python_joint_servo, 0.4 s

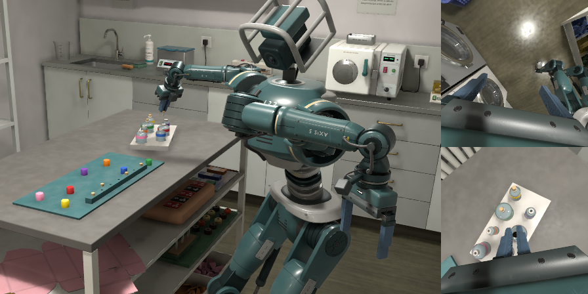R joints 87 121 -87 90 -109 68 45, 183 -777 142, 15 -47 -87, -95 -30 0, 10. L joints 109 13 79 112 70 88 53, 164 571 203, 0 0 -100, 0 -100 0, 110. Torso joints 385. Base. Camera 817 1320 706, -38 -87 -32, -92 39 4
right.servo_j([1.511, 2.115, -1.514, 1.564, -1.896, 1.194, 0.786])
right.gripper.move(0.010)
left.servo_j([1.909, 0.234, 1.382, 1.955, 1.226, 1.544, 0.926])
left.gripper.move(0.110)
torso.move(0.385)
base.move(0.000, 0.000, 0.000)

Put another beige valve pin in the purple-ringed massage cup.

right.servo_j([1.510, 2.096, -1.560, 1.373, -1.847, 1.112, 0.666])
right.gripper.move(0.000)
